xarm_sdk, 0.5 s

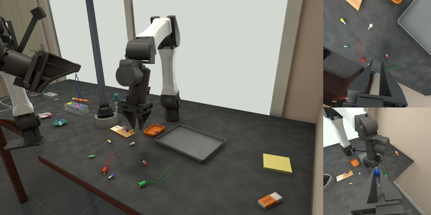R 348 -41 338, 1 88 -47, 95 14 28, 13. L 300 109 114, 13 -25 -96, 53 83 -14, 24. Camera 947 42 444, -90 21 -38, 25 97 -5
right.set_servo_cartesian([348.3, -40.9, 338.0, 149.6, -56.8, 124.5])
right.set_gripper_position(147)
left.set_servo_cartesian([299.6, 109.4, 113.7, -171.5, 13.9, 149.6])
left.set_gripper_position(270)

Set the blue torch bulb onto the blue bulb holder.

right.set_servo_cartesian([348.2, -40.9, 338.1, 149.6, -56.8, 124.5])
right.set_gripper_position(34)
left.set_servo_cartesian([366.8, 39.4, 73.8, -178.2, 28.4, 130.4])
